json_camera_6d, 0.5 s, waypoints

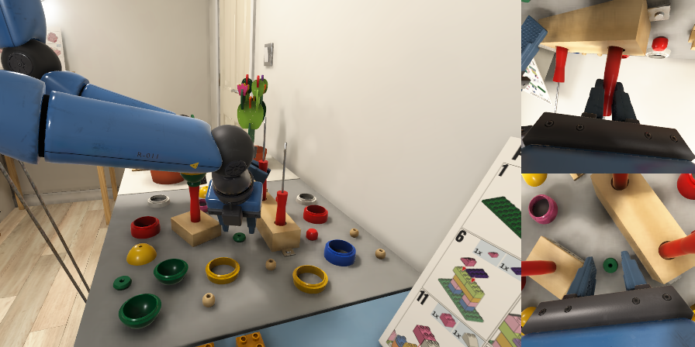R -44 105 597, 1 62 79, 100 7 -7, 43. L 5 3 680, 88 47 -8, 26 -32 91, 18. Base. Camera 339, 4 -94 -34
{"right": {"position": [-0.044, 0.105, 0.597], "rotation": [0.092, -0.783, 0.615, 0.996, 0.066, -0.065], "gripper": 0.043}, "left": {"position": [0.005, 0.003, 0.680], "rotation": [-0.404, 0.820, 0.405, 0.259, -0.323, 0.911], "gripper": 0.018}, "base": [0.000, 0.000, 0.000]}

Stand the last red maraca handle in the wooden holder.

{"right": {"position": [-0.044, 0.107, 0.598], "rotation": [0.092, -0.783, 0.615, 0.996, 0.066, -0.065], "gripper": 0.043}, "left": {"position": [0.005, 0.009, 0.683], "rotation": [-0.404, 0.820, 0.405, 0.258, -0.322, 0.911], "gripper": 0.000}, "base": [0.000, 0.000, 0.000]}
